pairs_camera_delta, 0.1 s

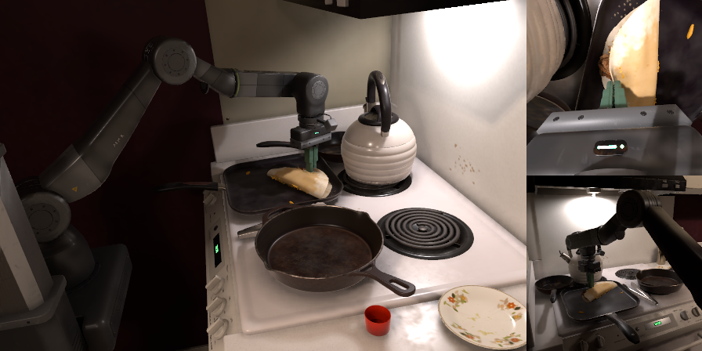R 136 -24 1196, 6 91 40, -81 28 -51, 2. Camera 557, -10 -90 -43

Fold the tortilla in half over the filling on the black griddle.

position x=+0 y=+2 z=+0 rotation rx=+1.0 ry=+0.6 rz=-1.6 grip=-1
